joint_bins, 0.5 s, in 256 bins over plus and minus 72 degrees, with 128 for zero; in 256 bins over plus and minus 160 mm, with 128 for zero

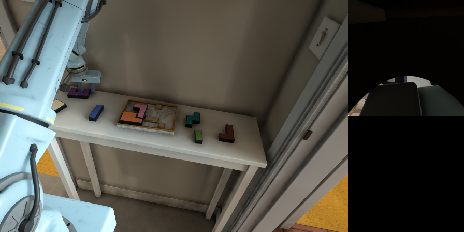R joints -2 57 30 90 -56 43 31, 626 200 867, 13 3 -99, 20 -98 0, 32. Torso joints 568. Camera -17 -231 1351, 77 7 -64, 16 -98 9

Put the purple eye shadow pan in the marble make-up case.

128 128 128 128 128 128 128 74 128
